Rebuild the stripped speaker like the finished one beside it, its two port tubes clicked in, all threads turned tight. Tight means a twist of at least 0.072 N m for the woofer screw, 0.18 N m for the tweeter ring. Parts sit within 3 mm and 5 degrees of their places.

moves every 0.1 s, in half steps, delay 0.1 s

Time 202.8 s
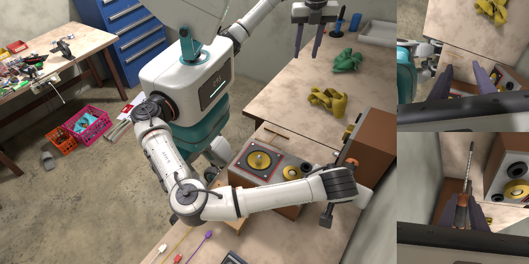C546 R582668347542577548425500566026e481625316 L578623447499600500599501484046e573587518

R474414527540502465500e423536475 L467464381499456498500
R467422538540502465500e418542480 L466474379499456498500
R460428546540502465500 L466482379498454501500
R452442554540500465500 L468490378498454501500
R446458562540500465500 L467494376498456499500
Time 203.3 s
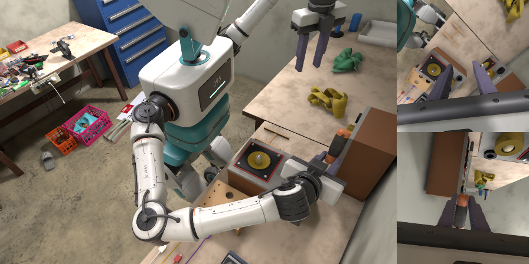C546 R573645357564536568427501568026e458635309 L569614414499600501596500527046e567570488

R443476565538500465500 L467496374498456499500
R444488562535500468500 L465500377498456501500e448494381
R458498546527502476500 L469506384500458500500
R474504527517500485500 L473508396499462498500
R489504513508498492500 L480512425498472499500
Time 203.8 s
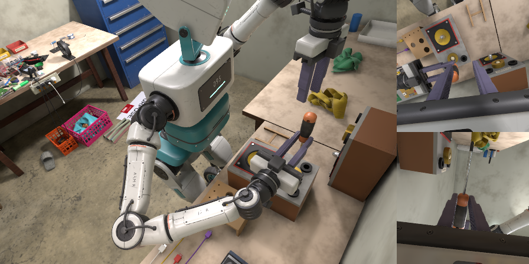C546 R559641371570495572428500570026e439653313 L559614380500600501577500564046e555567454

L490514455498484499500
L499508482498492499500
hold
L500500500
L500500500
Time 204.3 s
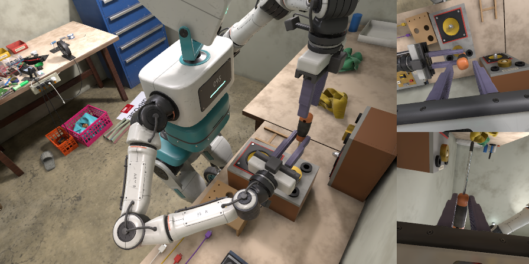C546 R558641372569492572428500569026e438656315 L557616372500600500569500573046e549571443

hold
hold
R499500502
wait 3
L500510500
L500524500
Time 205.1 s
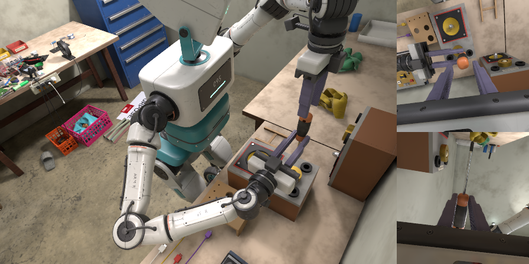C546 R558641373569492572428500569026e438656315 L557616372500600500569500572046e549571443

L500540500
L499554498
L499560498
L500558500
L500544500
